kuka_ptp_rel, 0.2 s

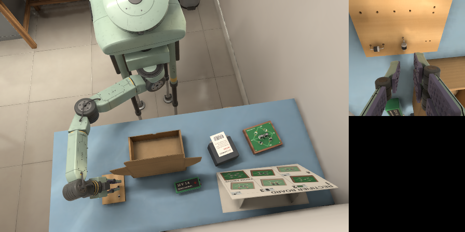R joints 73 99 -84 68 -58 104 99, 695 -288 89, -8 42 -91, -98 11 13, 20. Torso joints 571. Base. Camera 921 -40 1265, -39 8 -92, 25 97 -2

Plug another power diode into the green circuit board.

PTP_REL {A1 0.21, A2 -1.54, A3 -1.17, A4 0.81, A5 -0.95, A6 -1.36, A7 0.21}
